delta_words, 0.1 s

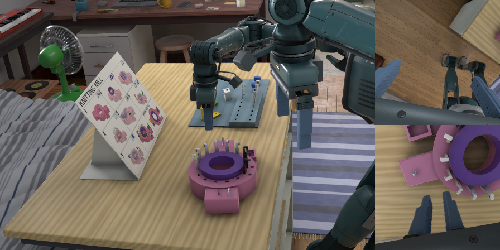R -4 660 1270, -1 100 0, -12 0 -99, 18. L 138 413 766, 0 100 0, -11 0 99, 110. Base. Camera 800, -5 46 89, 100 10 0

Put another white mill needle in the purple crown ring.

R right 24 down 3 away 48 cw 1 L right 0 B500500500
